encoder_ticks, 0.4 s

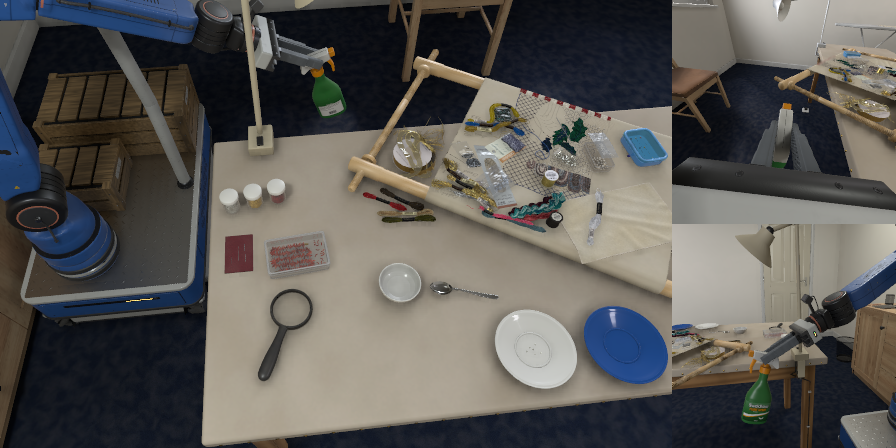R joints -106 7 112 95 -8 94, 87 705 95, -11 87 -49, 99 8 -8, 24. Camera 1086 652 893, -53 5 -85, 10 99 0
843,2122,3324,3130,1962,3120,24

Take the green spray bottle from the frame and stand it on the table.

871,2023,3398,2824,2091,3335,0
